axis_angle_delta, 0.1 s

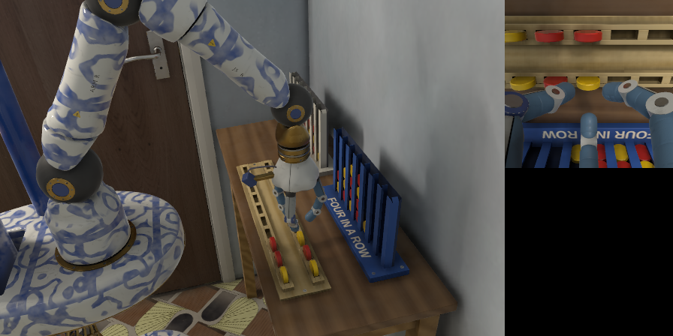R 466 -48 840, 1 0 -100, 50 87 0, 32, tips 0 -24 146, 21 12 146, -20 12 147. Base. Camera 287 -728 1425, 12 83 -54, 98 -20 -9

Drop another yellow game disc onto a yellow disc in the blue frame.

position: -0.1 -0.1 -2.6; rotation: -0.37 -0.91 0.21 0.2; thumb: 0.0 0.0 0.0; index: 0.0 0.0 0.0; middle: 0.0 0.0 0.0
base: 0.0 0.0 0.0
